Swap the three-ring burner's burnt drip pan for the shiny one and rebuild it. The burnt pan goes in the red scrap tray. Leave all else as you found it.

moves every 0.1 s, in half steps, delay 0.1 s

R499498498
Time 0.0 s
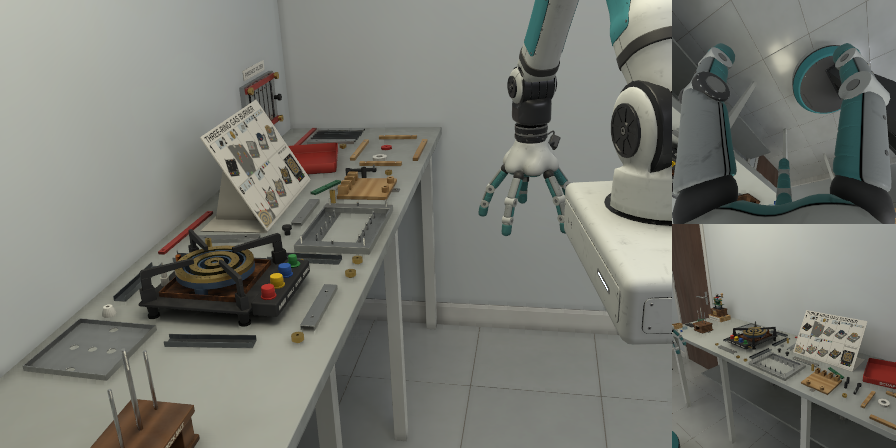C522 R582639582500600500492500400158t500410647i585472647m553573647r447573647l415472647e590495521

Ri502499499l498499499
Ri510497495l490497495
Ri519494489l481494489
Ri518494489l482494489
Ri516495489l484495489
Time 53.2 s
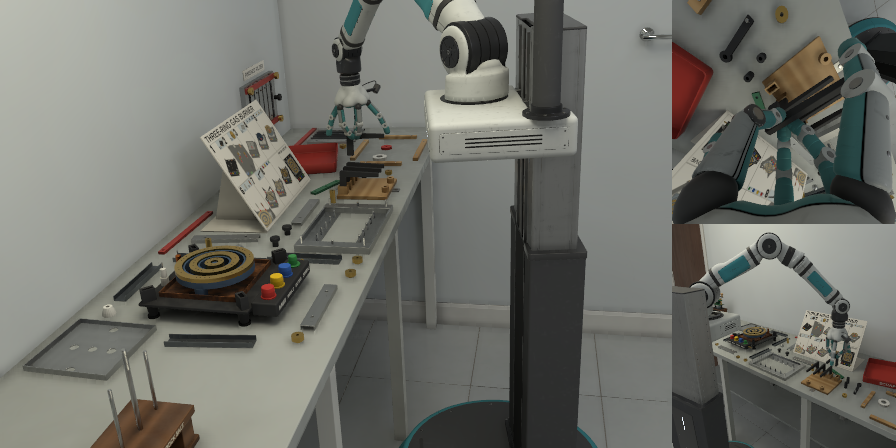C522 R501651783503600498474499403005t500490646i590470645m506508647r494508646l410471645e533525714

R503542501
R501518497
hold
hold
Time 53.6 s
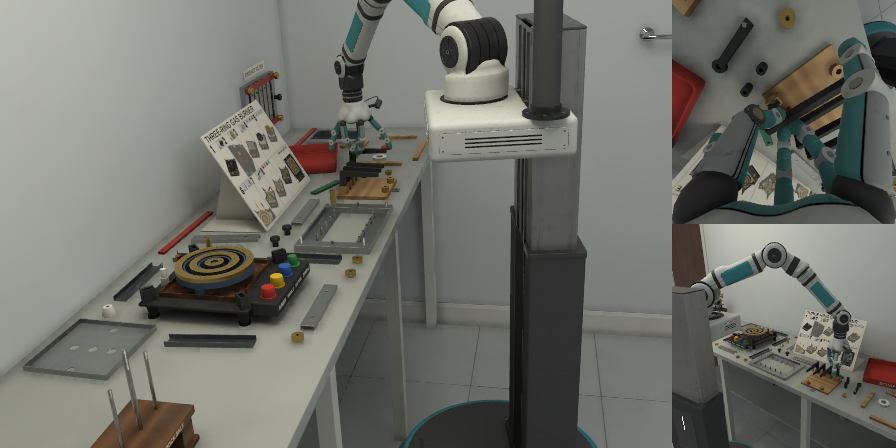C522 R502660784503600499474500403005t500490646i590470645m506508647r494508646l410471645e532529716

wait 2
R501496497
R501496494
R500496493
hold
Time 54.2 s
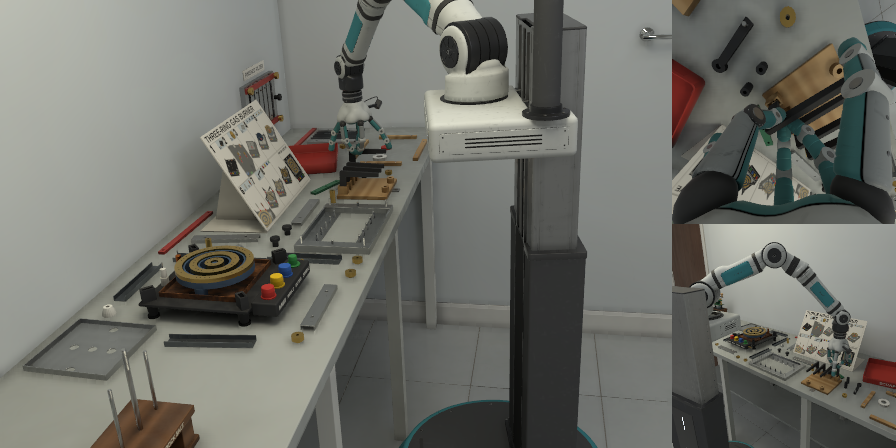C522 R501660784503600499474500403005t500490646i590470645m506508647r494508646l410471645e532528716

hold
R502496499
hold
R502500499
R502504499
R502506499
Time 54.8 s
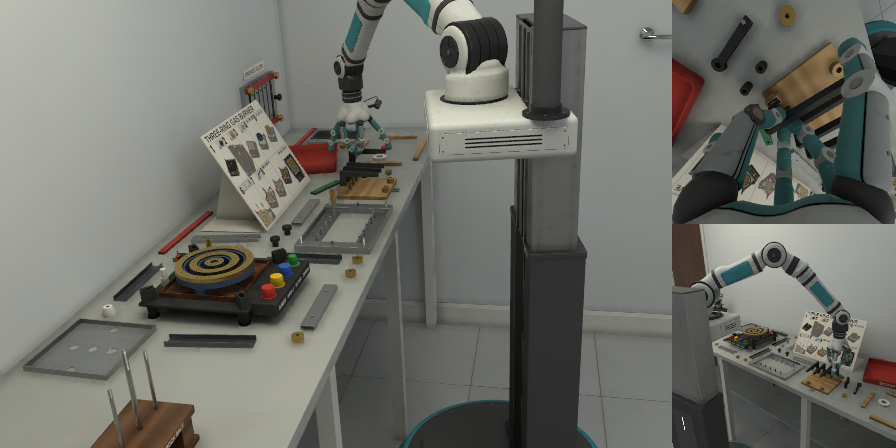C522 R501660784503600499474500403005t500490646i590470645m506508647r494508646l410471645e532528716

R502508499500498500500
R502508499
R503508498
R502508496
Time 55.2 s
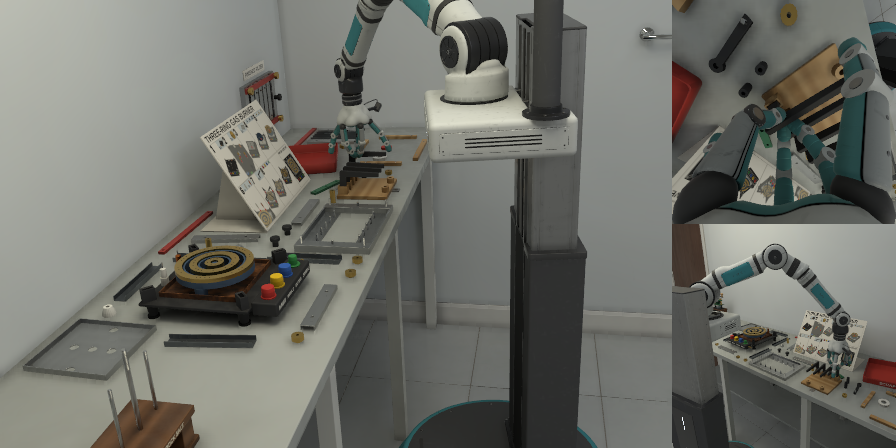C522 R501662784503600499475500403005t500490646i590470645m506508647r494508646l410471645e532531717

R502508496
R501508497
R502508499
R502506499
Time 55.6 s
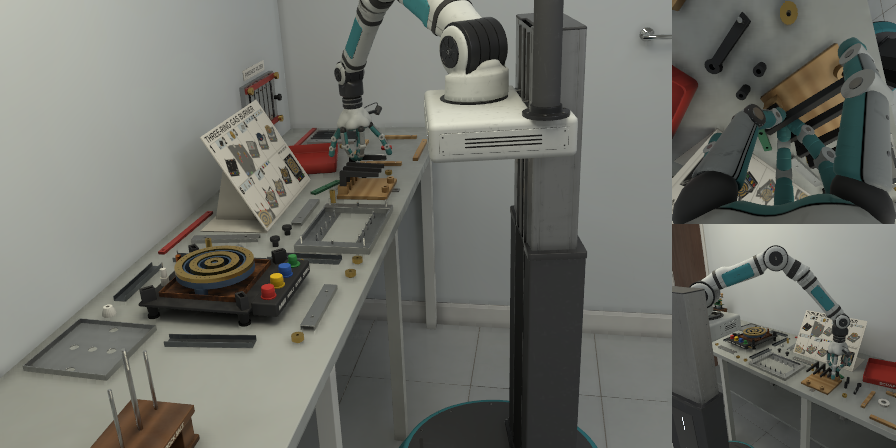C522 R501665784503600499475500403005t500490646i590470645m506508647r494508646l410471645e531532717

R502506499
R501508497
R501508497
hold
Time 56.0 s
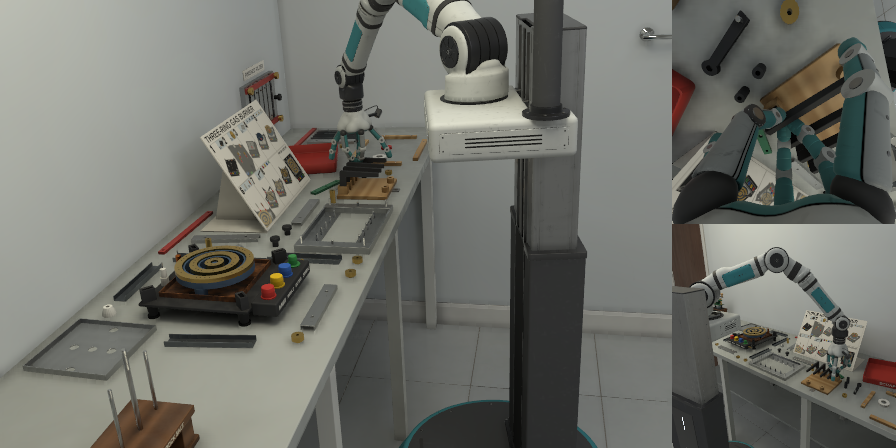C522 R501667784503600499475500403005t500490646i590470645m506508647r494508646l410471645e531534718

hold
R503500498t500516490i499501500m492487490r508488491
R502502499t500507497m496494497r503495497
Rt500499500i501500500m500501500r500501500
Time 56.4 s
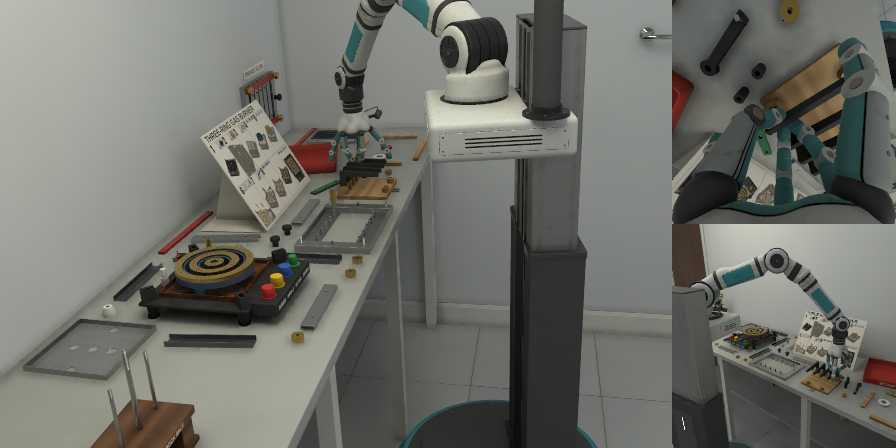C522 R501667784503600499475500403005t500490646i589471645m506508646r494508646l410471645e531534718

R501500497i501499500
R501488497m500501500r499501500
R501470497t500501499m499499499r501499499
R499446491500502500500t500500499m500500499r500500499
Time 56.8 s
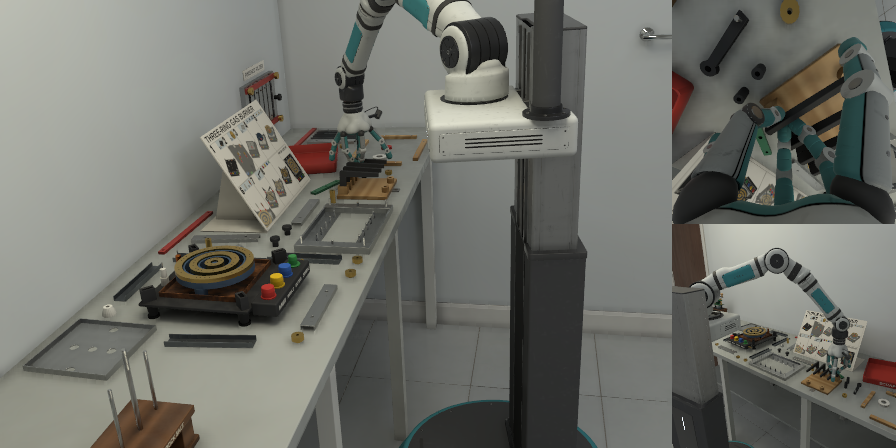C522 R501666784503600499475500403009t500488647i590470645m507510647r493510647l410471645e531532717

R496436482500504500500t500496499m502503499r498502499
R486446462500510500500t500492500i510497494m505506500r496506500l490497494
R476466442500516500500t500489500i513496492m506509500r494509500l484495491
R463482417500522500500t500488501i515496490m507510501r493510501l486495491
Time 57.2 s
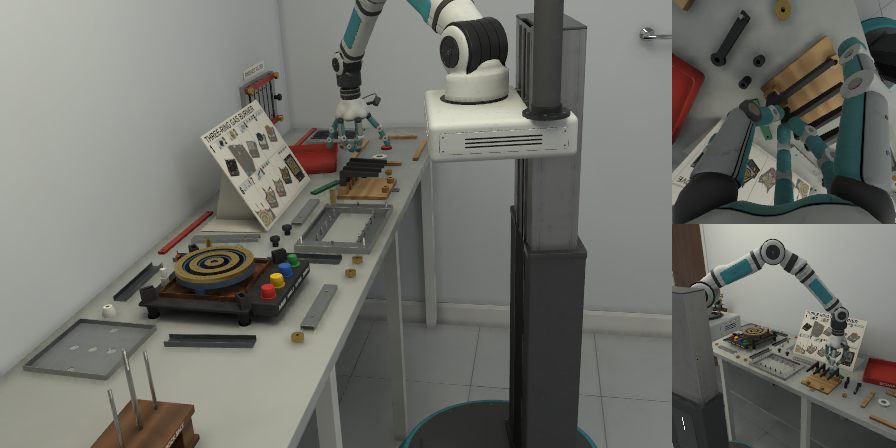C522 R500656780503600499471500404014t500485646i591470644m509512646r491512646l409471644e531524713

R453492397500526500500t500488501i514496490m507510501r492510501l488496492
R448496386500528500500t500488500i511497492m507510500r492510500l491497492
R447496384498530501500t500488500i508498494m507510500r493510500l492497494
R447496384499530503500t500488500m508510500r493510500
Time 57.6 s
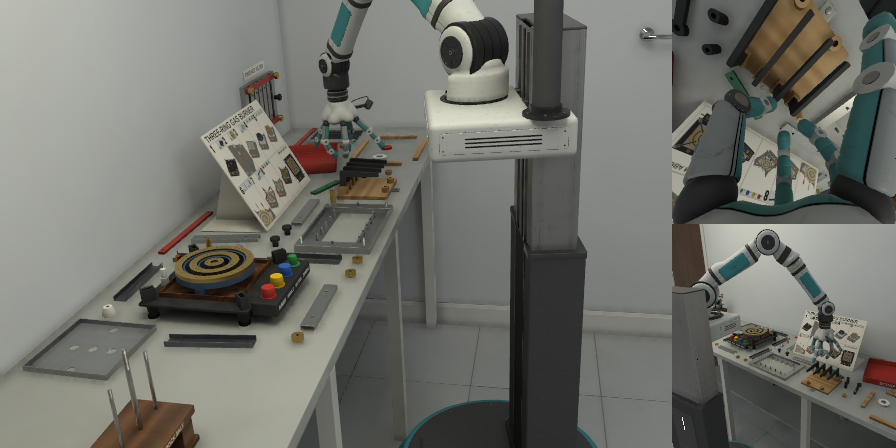C522 R490653760503600499454501411041t500471647i609465633m516523647r483523647l393465634e526515703

R450496385501530502500t500488500m508510500r493511500
R450496385500530500500t500489500m508510500r493510500l499500499
R449496383498530501500t500489500m507510500r493510500
R447496384498530501500t500489500m507510500r492510500
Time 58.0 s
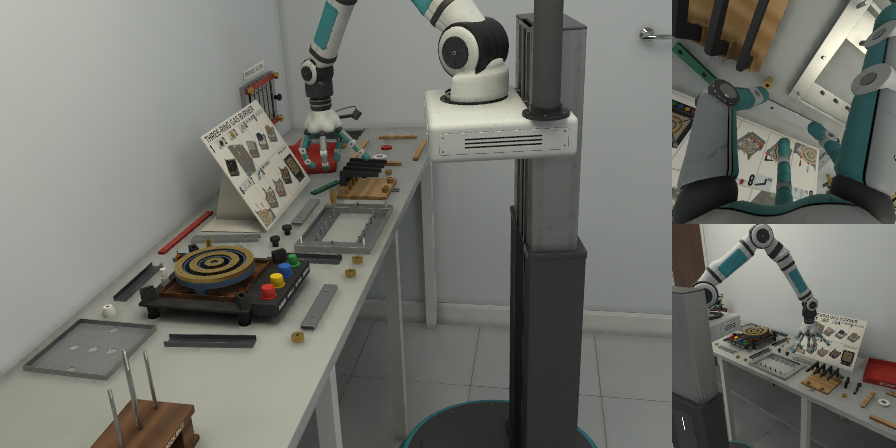C522 R478653735502600500435501424070t500456646i613464629m525534647r475534646l388463630e520509691

R448494386498530501500t500488500m507510500r492510500
R448496386498530501500t500488500m507510500r492510500
R448496386499530503500t500488500m507510500r493510500
R447496384499530503500t500489500m507510500r493510500
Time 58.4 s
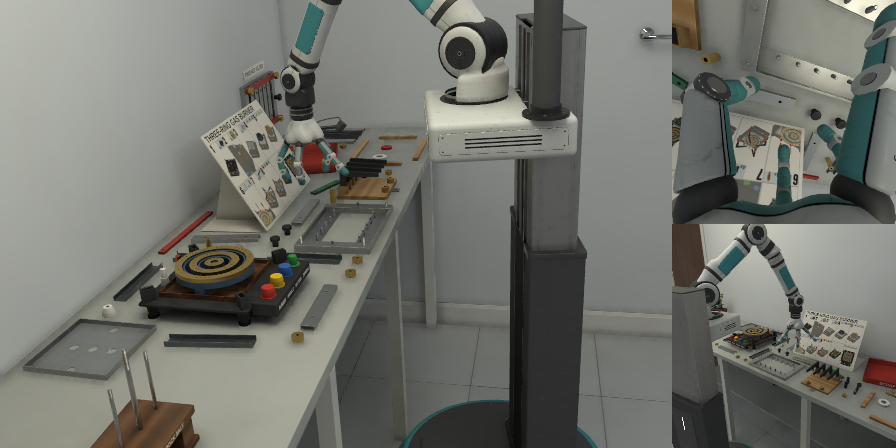C522 R465652707501600499418501443101t500441647i613464629m534547647r465547647l387463629e512505676

R448496386500530500500t500489500m507510500r493510500
R448496386500530500500t500489500m507510500r493510500
R448496386498530501500t500488500m507510500r493510500
R448496386498530501500t500488500m507510500r493510500
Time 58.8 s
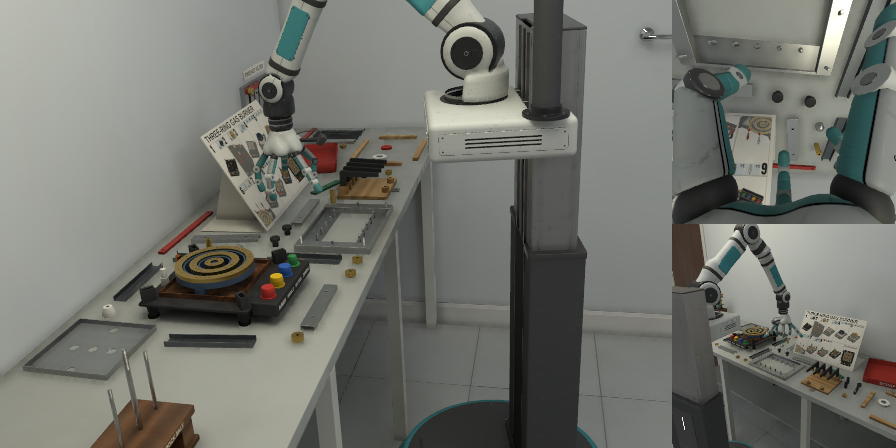C522 R454652685501600500408501460126t500429647i613464629m541557647r458557647l387463629e507505666

R448496386498532501500
R448498386498530501500
R449496388498530501500
R449496388498530501500
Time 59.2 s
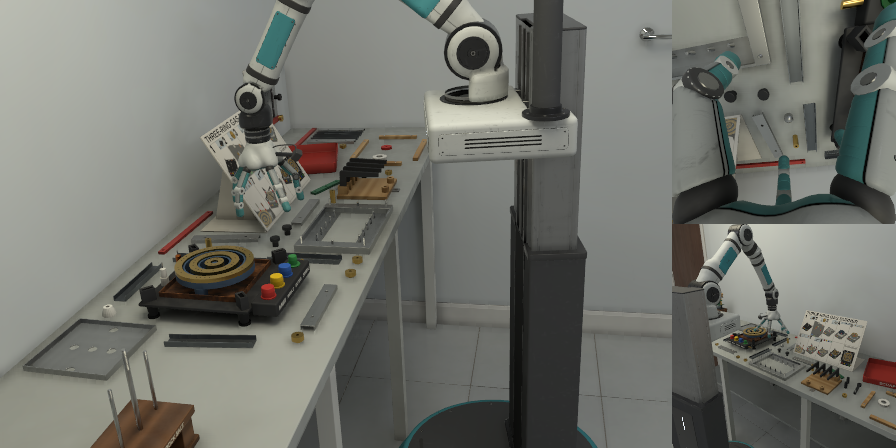C522 R441651657501600500401501485150t500417647i613464629m548567647r451567647l387463629e501508649

R449496388500530500500
R447496387501530502500
R448496389499530503500
R451496394498528501500
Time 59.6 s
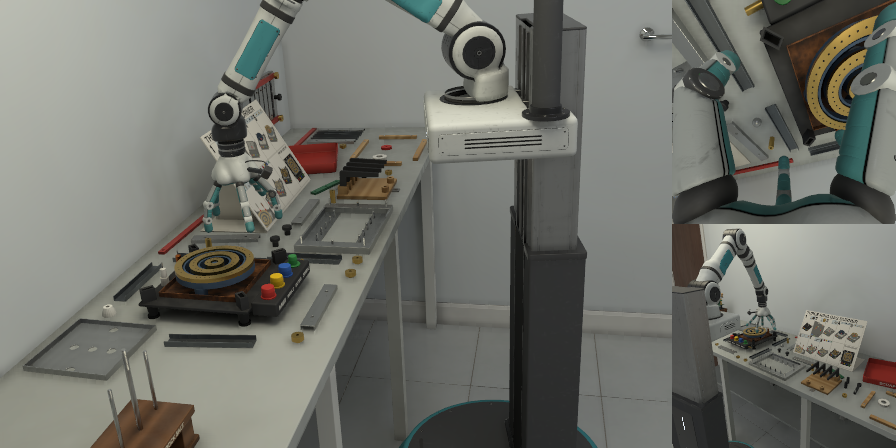C522 R429651632500600501400500508150t500417647i613464629m549567647r451567647l387463629e497513636

R456498402498526501500
R464506423498522501500
R476516446498516501500
R488524472
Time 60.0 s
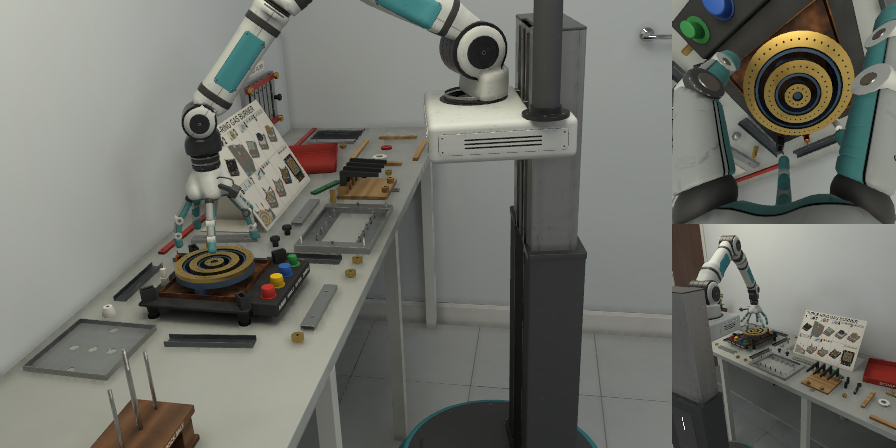C522 R420652613500600501403500526150t500417647i613464629m549567647r451567647l387463629e493520628

R496526490498502501500
R500516500
hold
hold
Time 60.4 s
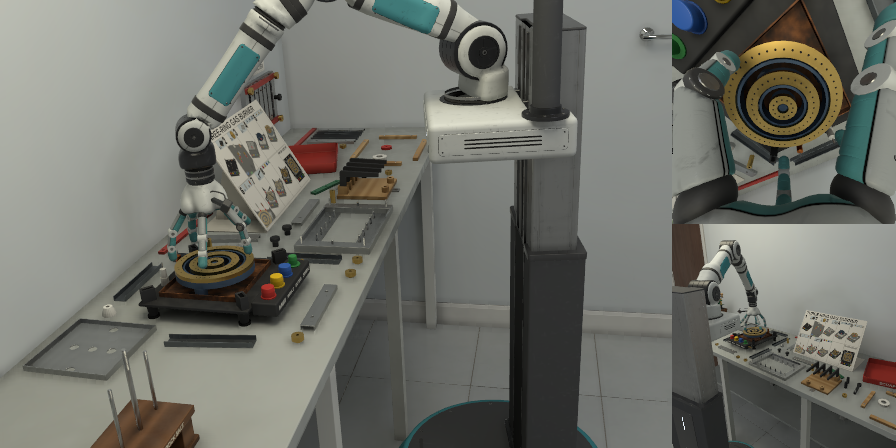C522 R419657610500600500404500528150t500417647i613464629m549567647r451567647l387463629e491524627

hold
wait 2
R503498505
hold
hold
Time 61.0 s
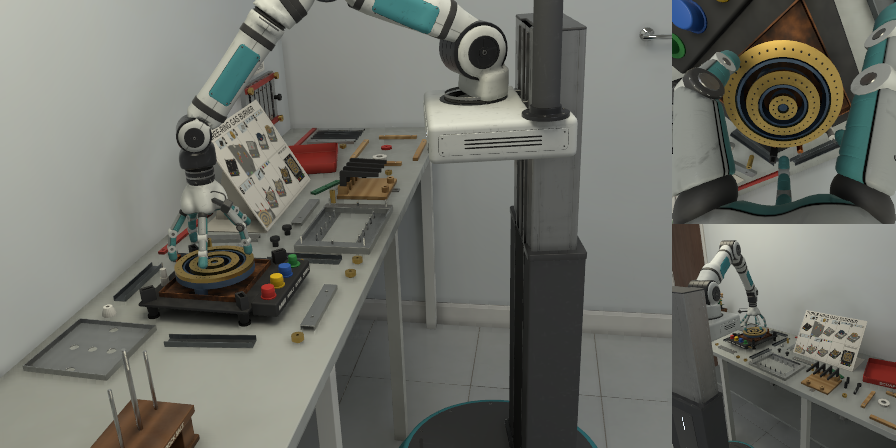C522 R419657611500600500404500528150t500417647i613464629m549567647r451567647l387463629e491523627

R502498503
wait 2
Rt500496498m503504498r497504498
Rt500484494m510514494r490513494
Rt500473486i500500499m517523487r484523487
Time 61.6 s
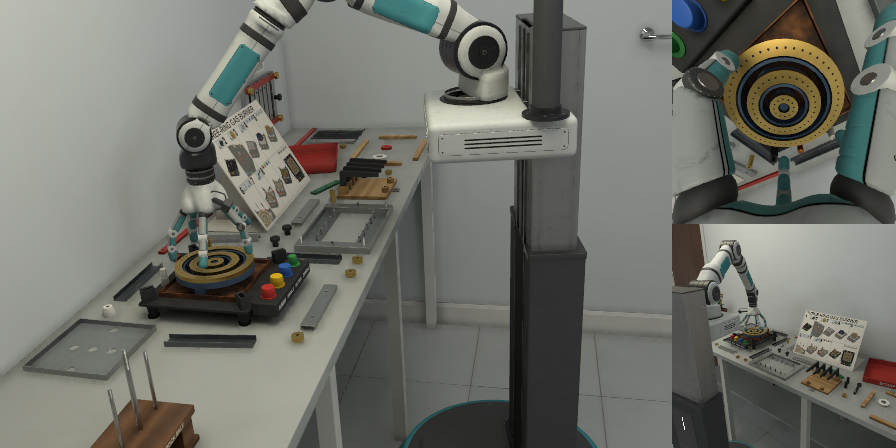C522 R419657611500600500404500528154t500415646i613464629m550568646r450569646l387463629e491523627

Rt500472483m518524483r482524483l500500499
Rt500481486m513517486r487518486
hold
Rt500497497
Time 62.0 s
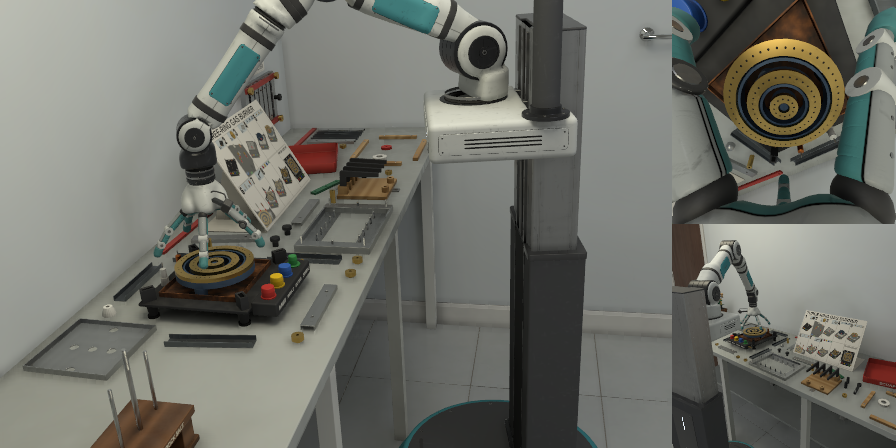C522 R419657611500600500404500528158t500385629i609465633m568593631r432594630l388464629e491523627

hold
Rt500501501i502499497m499499501r501499501l502500501
R503504501t500505505i498500500m496495504r504495504l505502504
R503512501t500509507i495501501m494492506r506492506l509503505
R501516502t500511509i493502503m493491508r507491508l510504507
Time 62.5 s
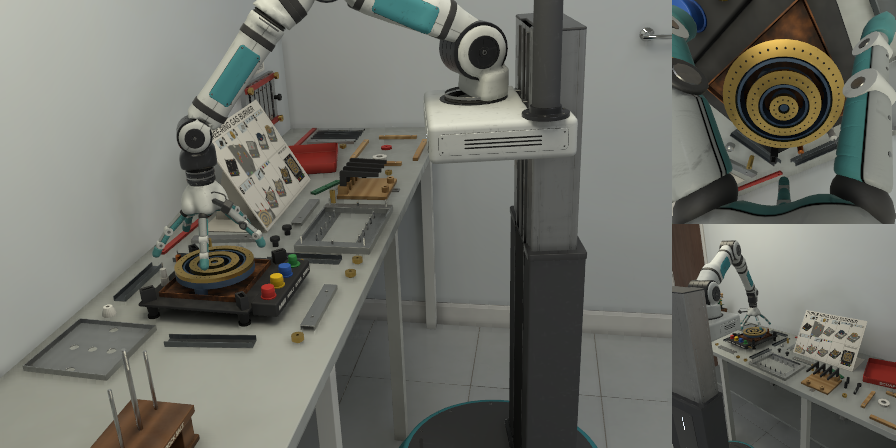C522 R419658611500600500404500528158t500388631i606466636m566591632r434591632l393465633e490524627

R501516502t500511509m493491508r507491508l511504508
R504510502t500510507i497501501m494492507r506491507l509503507
R504504502t500505503i495502503l505501503
R502510503m498497502r502497502
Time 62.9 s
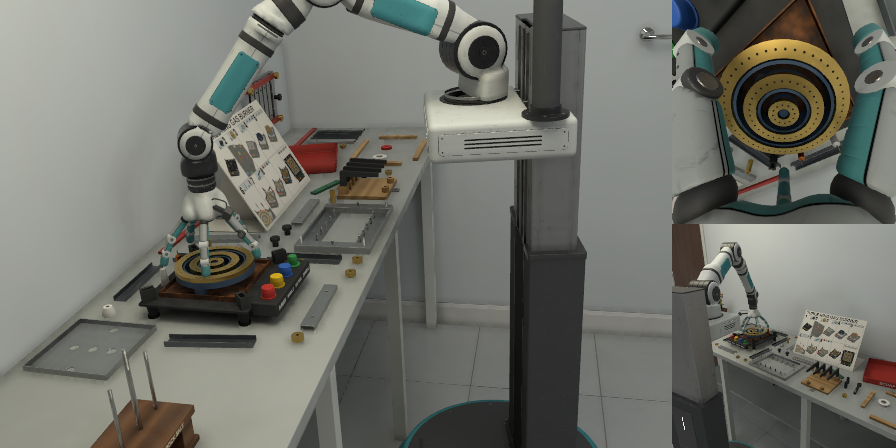C522 R419661611500600500404500528158t500399640i600467637m560582640r440582640l403469640e490526627

R502522503t500504502i490503506m495493504r505494504l507502504
R503528501t500501501i497501502m499499501r501499501l501500501
R503528501i495502503m497495503r503497502l504501502
R501518502t500498499i500500501m501501500r499501500l499500500
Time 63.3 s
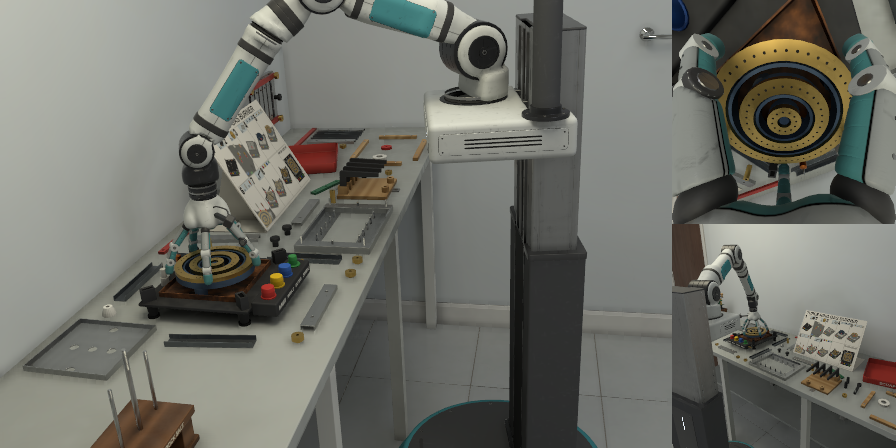C522 R419666611500600500404500528158t500402641i593470642m557578643r443578642l407470642e488529627

Rt500502501i496501502m498498502r501498502l503501502
Rt500506504i494502504m497496503r503495504l506502504
Rt500509506i490503504m494492504r506492504l509503505
Rt500511504i489504503m493491502r507491503l511504503
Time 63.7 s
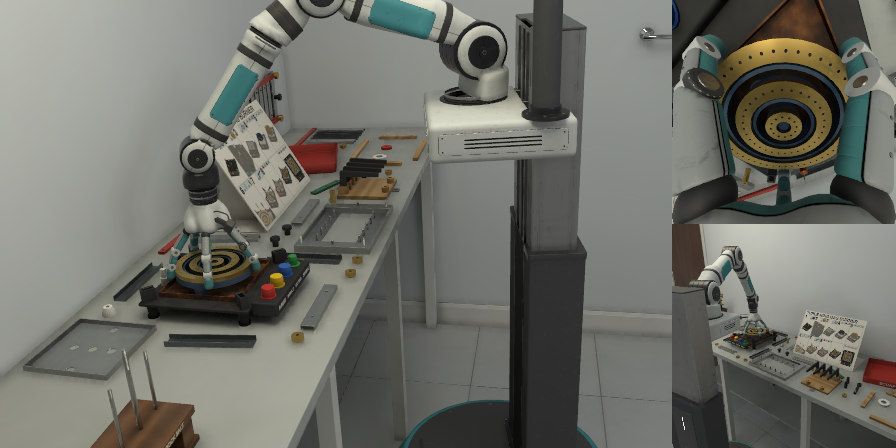C522 R419668611500600500404500528158t500404643i590471644m555576645r445576645l410471644e487531626

Rt500505501i497501501m498498501r502498501l503501501
Rt500505501i490503504m495492504r506492504l510503504
Rt500509504i482505507m489485507r511484507l518505507
Rt500512504i477507507m486480507r514480507l522507507
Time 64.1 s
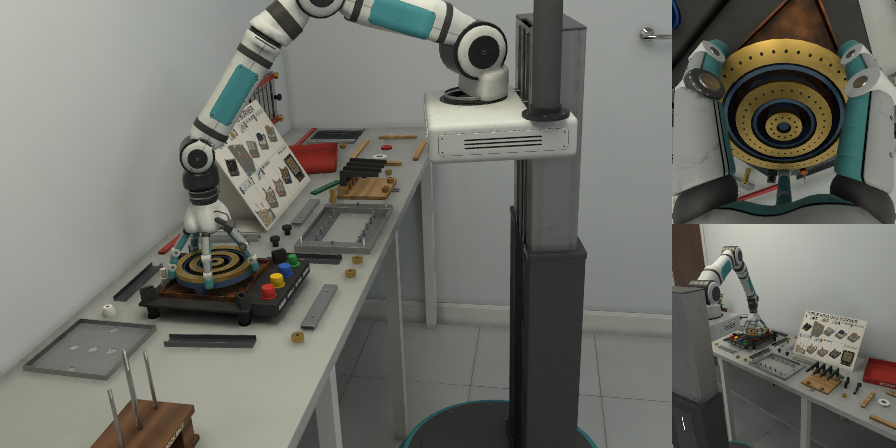C522 R419668611500600500404500528158t500407644i588472645m554574645r446574645l412472645e487531626

Rm487482506r513482506
R504488502
R504472502
R504452502t500513505r512483506
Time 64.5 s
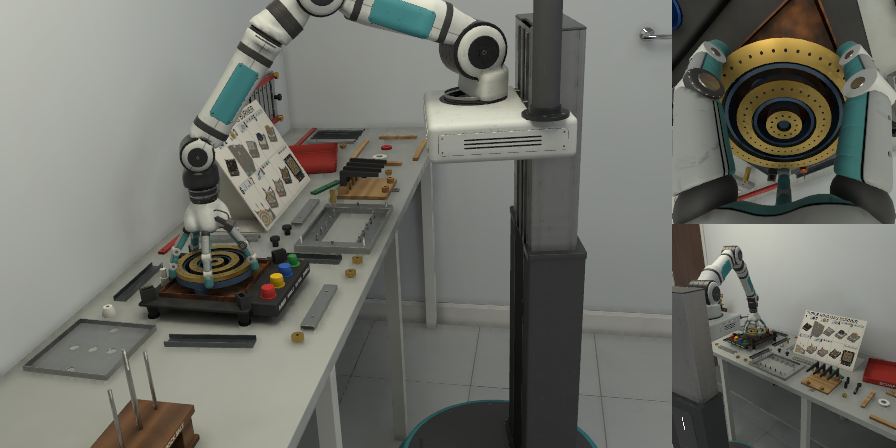C522 R419666611500600500404500528158t500407644i587472645m553573646r447573646l413471645e488530626

R503440505
R511440517
R519448535
R533466562
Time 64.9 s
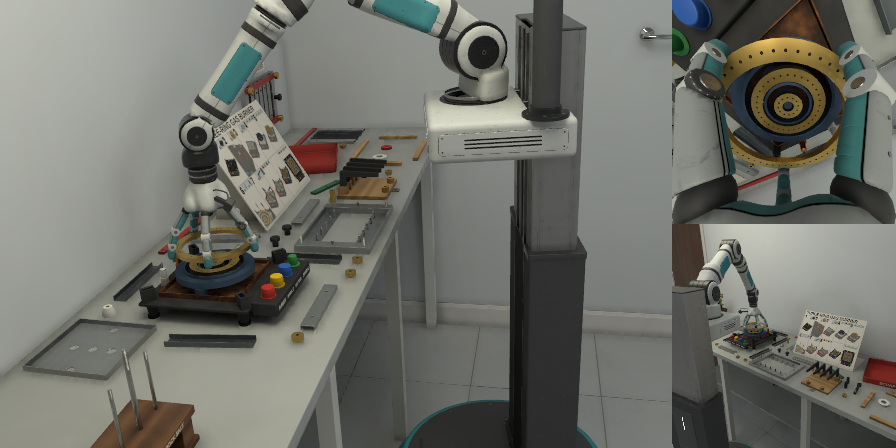C522 R420655613500600500404500528158t500406644i587472645m553573646r447573646l413471645e491522628

R547484584501500502500
R559496602
R561496610
R563496614i478506506m489483505l521506506
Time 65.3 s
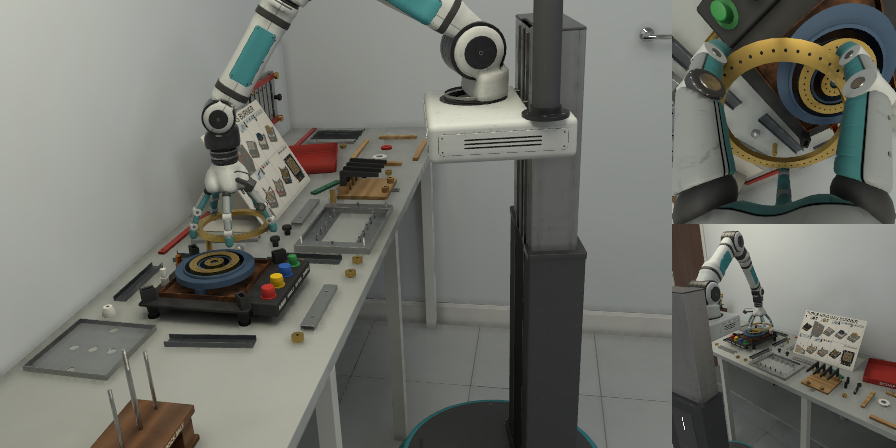C522 R430653632499600500404499528158t500406644i587472645m553573646r447573646l413471645e497513636

R563496614501500502500
R563498614
R562496612
R565496613
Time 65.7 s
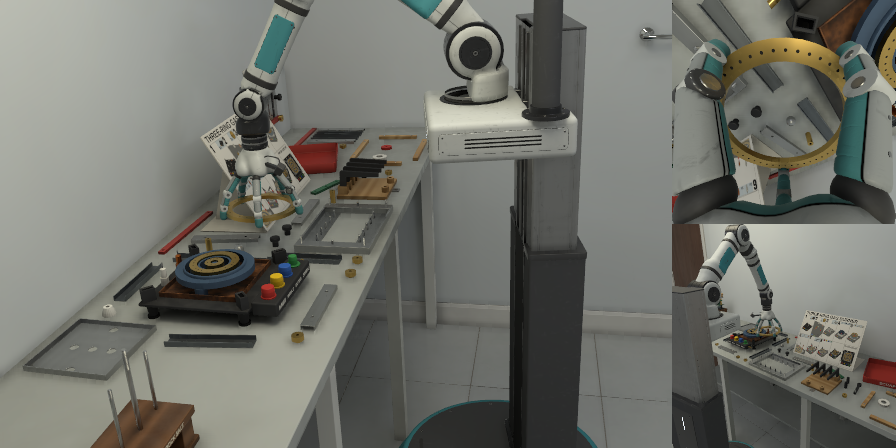C522 R445653659498600500404498527158t500406644i587472645m553572646r447573646l413471645e504505652

R563496614501498502500
R563498614
R562498612
R562498612i478505507m489484506r511484506l521505506
